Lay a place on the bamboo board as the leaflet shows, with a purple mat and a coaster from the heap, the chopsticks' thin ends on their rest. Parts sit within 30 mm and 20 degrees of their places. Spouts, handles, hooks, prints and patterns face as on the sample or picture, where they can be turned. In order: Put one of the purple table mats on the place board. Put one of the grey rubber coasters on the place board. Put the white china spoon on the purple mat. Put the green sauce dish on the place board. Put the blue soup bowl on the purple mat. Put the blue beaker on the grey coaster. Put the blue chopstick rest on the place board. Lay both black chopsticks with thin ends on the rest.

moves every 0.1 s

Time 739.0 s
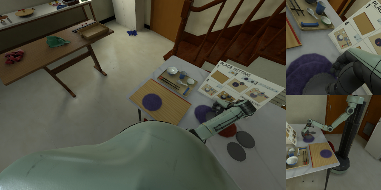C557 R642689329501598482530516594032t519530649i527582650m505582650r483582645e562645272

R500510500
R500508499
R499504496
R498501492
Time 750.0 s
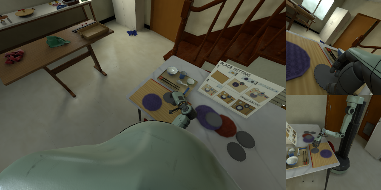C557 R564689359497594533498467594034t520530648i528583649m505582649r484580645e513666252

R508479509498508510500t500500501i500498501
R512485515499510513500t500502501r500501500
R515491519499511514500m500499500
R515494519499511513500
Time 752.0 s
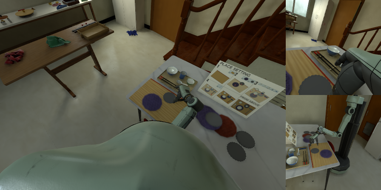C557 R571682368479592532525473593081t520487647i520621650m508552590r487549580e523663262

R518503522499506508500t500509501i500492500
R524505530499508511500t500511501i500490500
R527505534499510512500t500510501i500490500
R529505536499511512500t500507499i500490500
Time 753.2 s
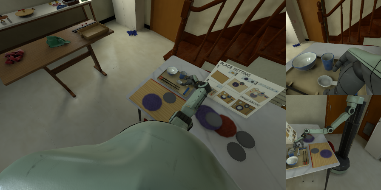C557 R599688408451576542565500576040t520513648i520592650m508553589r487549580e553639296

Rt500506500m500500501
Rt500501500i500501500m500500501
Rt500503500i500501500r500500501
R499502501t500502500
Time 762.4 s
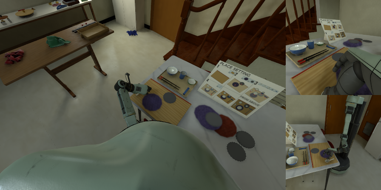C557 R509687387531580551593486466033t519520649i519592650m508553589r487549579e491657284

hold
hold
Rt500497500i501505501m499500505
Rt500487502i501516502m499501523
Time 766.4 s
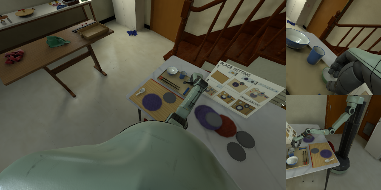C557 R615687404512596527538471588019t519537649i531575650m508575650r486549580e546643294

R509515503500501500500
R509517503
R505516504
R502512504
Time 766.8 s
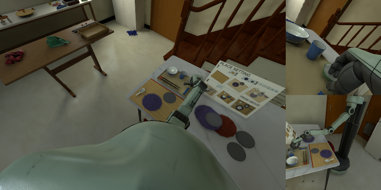C557 R618694405511596527539471587019t519537649i531575650m508575650r486549580e549640296

R500510502
R500505501
hold
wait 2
Rt500504500i500496500m500497500
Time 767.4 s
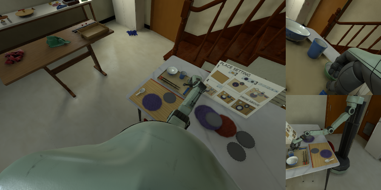C557 R618696406512596527539471587019t519537649i531575650m508575650r486549580e549640297

Rt500506500i500495500m500495500
Ri500494500
Rt500505500i500494500m500495500
Rt500505500i500494500m500495500
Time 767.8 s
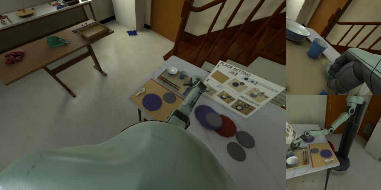C557 R618696406512596527539471587008t520543649i531569650m508570650r486549580e549640297

Rt500505500i500494500m500495500
Rt500505500m500495500
Rt500508497i499495498m500497498r500500499
Rt502524490i497489495m499490494r500500497
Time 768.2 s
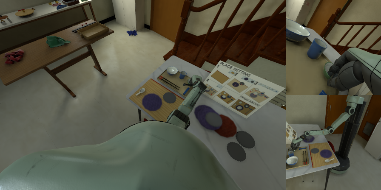C557 R619696406512596527539471587002t520545650i531565651m509567651r486549580e550640297

Rt505537481i496482491m498484490r500500496
R500497500t506539480i496481491m498482490
R499491498t506539480i496481491m498481490r500500497
R498486497r500500497
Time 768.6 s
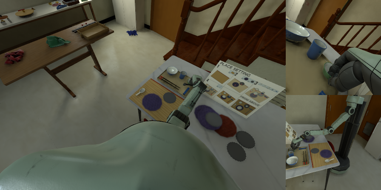C557 R618695405512596527539471587000t520548648i531564650m510567649r486549576e549640296

R498482497r500500497
R496482497r500501497
R493484497t506537481m495481489r500501497
R493489498
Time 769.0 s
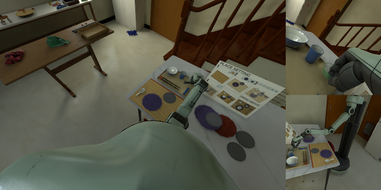C557 R616687404512596527539471587000t519548648i530564650m510567650r486550572e547643294

Rt507537481r500501497
hold
hold
Ri497479490m503482490r500501498
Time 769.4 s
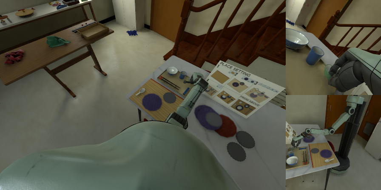C557 R615686404512596527539471587000t518548648i529565650m503566649r486551569e547643294

R492499499
R478500497500499500500
R465501495501498499500
R456502494502497499500
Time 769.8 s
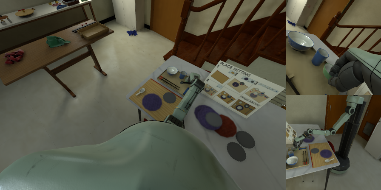C557 R607686403512595527538470588000t518548648i527565650m512565649r486551567e541648291

R451502493502497500500
R449502493501497500500
R448503493501497500500
R448503493502496500500
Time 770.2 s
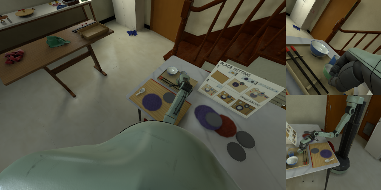C557 R584687400511595530533468588000t518548648i527565650m511566649r486551567e528656282

R448503493502496500500
R448503494502497500500m495481489
R448503494502497500500
R448503493501496500500
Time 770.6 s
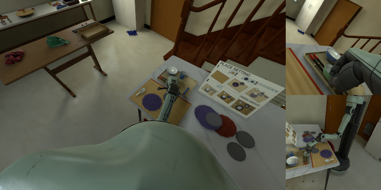C557 R561688397511593534529464589000t518548648i527565650m509566649r486551567e517662272

R450504493501496500500
R453504493502497500500
R458504494502497500500
R464505496501497500500
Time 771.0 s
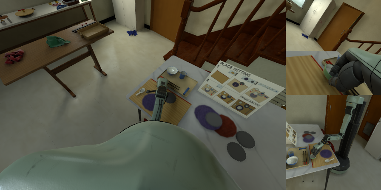C557 R540690395510593537524462589000t517548648i527565650m509566649r486551567e510664263

R471507497
R478509497501498500500
R486509498
R495510499
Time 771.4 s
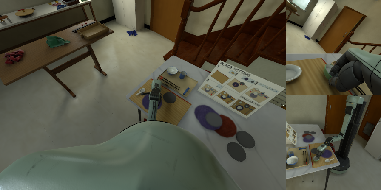C557 R529694393509592538522461589000t517548648i527565650m509566649r486551567e508665260

R499508500
hold
hold
hold
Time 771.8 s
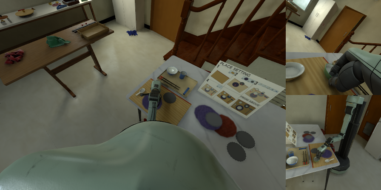C557 R529696393509592538522461589000t517548648i527565650m509566649r486551567e508665259

Rt504520493i501489496m499490495
R500500500500499500500t500501500i500499500m500499500
Rt500499500i499501500m500501500
Ri499501500
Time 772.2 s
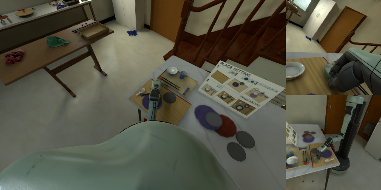C557 R529696393509592538521461590002t517546649i527566650m509567650r486551567e508665259

R500499500500499500500t500500499i499501499m500501499
hold
Rt500496500i499505500m500505500r500500501
R500498500500499500500t501490500i501510500m499510500r500498506
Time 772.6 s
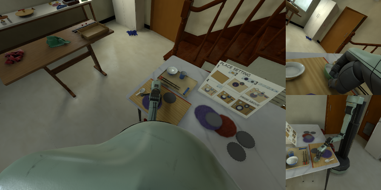C557 R529695393508592538520461590007t517544648i526569650m509570649r486551568e508665259

R501490499t502487500i503512500m500511500r500497508
R505482500499499500500t502491500i503508500m499506500r500497508
R513480506499498500500t501496501i503503501m500502501r500499506
R522482514499497500500r500500504
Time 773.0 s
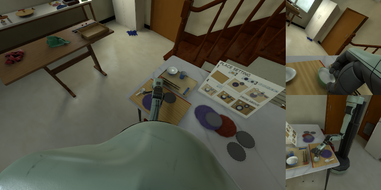C557 R533688395508592538517462591027t519533649i529579650m508579650r486548577e509665262

R530485521499496501500r500500503
R535488525499495501500i501500500
R538489527499495500500
R539490528499496500500
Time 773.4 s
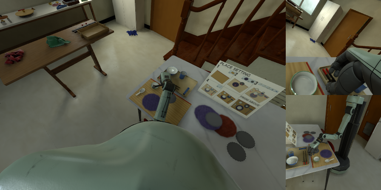C557 R549683406504593536511463592026t519533649i531579650m508579650r486548579e517660277

R539491528499496500500
R538491528499495500500
R537492527499495500500
R534493525499496500500
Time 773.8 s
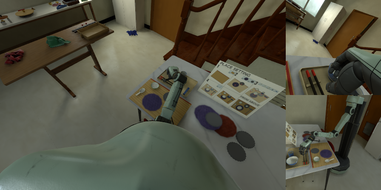C557 R566679419501594534504466594026t519533649i531579650m508579650r486548579e529651293

R530494522500497499500
R527495520500497499500
R521499517500498500500
R516502514500499500500
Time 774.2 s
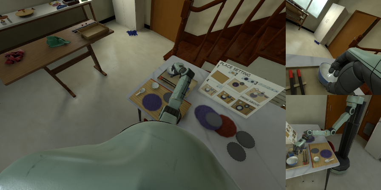C557 R577678427499594534500466594026t519533649i531579650m508579650r486548579e539640304

R508503508
hold
hold
hold
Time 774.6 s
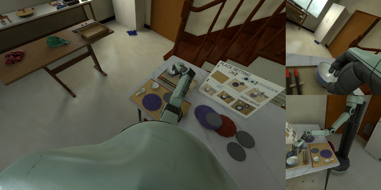C557 R578679428500594534500466594026t519533649i531579650m508579650r486548579e541638306

R500511504
R500521507
R499523508
R499520507
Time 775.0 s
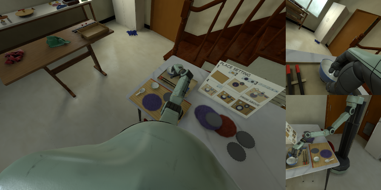C557 R578687431499594534500466594026t519533649i531579650m508579650r486548579e541635308

R500515505
R500511504
R500506502
hold
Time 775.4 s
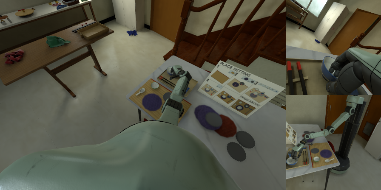C557 R578691433500594534500466594026t519533649i531579650m508579650r486548579e542632311

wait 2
Rt500503500i500497500m500498500
Rt500507500i500494500m500495500
Ri500494500m500495500
Rt500506500i500493500m500494500
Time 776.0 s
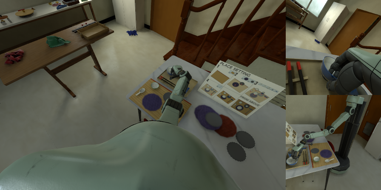C557 R578691433500594534500466594017t519538649i531574650m508575650r486548579e542633311

Rt500506500i500493500m500494500
Rt500506500i500493500m500494500
Rt500506500i500493500m500494500
Rt500506499i500498499m500494499
